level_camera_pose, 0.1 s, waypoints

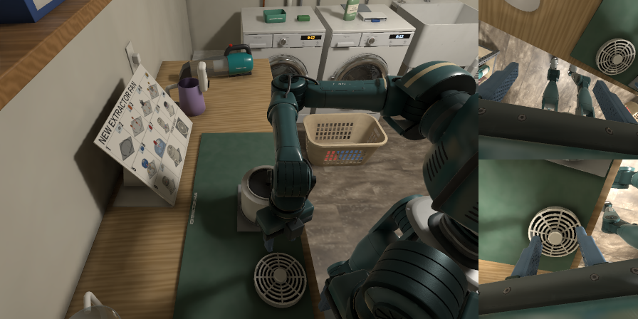R 85 583 332, 0 100 0, 90 0 44, 50. L 138 448 90, 0 100 0, -25 0 97, 110. Base. Camera 709, -1 70 71, 100 2 0
R521646333500600500590500544050 L534612273500600500475500597110 B500500500

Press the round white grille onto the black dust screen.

R522649328499600500590500543050
